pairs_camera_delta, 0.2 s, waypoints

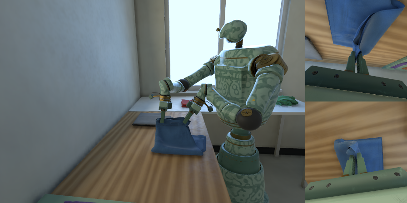R 58 112 1003, -9 98 19, 16 -17 97, 8. L 187 112 976, -51 83 23, -16 17 -97, 7. Base. Camera 1298, -5 -96 -26

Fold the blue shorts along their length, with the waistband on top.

R: position x=+4 y=+10 z=+18 rotation rx=-4.2 ry=+0.0 rz=+0.7 grip=-1 | L: position x=+3 y=+10 z=+17 rotation rx=-4.2 ry=+0.0 rz=+0.7 grip=+1 | base forward=+0 left=+0 turn_left=+0.0
